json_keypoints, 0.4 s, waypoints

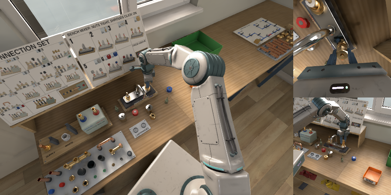R 386 551 102, 0 1 -100, 64 77 0, 33. Base. Head 41 58. Camera -25 196 797, 40 35 -85, 66 -75 0
{"arm": {"points": [385.9, 550.1, 222.5, 368.9, 530.4, 102.4, 402.6, 571.0, 102.5]}, "base": [0.0, 0.0, 0.000], "head": [0.718, 1.012]}

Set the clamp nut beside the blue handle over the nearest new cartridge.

{"arm": {"points": [385.4, 549.5, 211.8, 371.8, 534.0, 91.6, 399.2, 566.9, 91.9]}, "base": [-0.1, 0.0, 0.000], "head": [0.716, 1.011]}
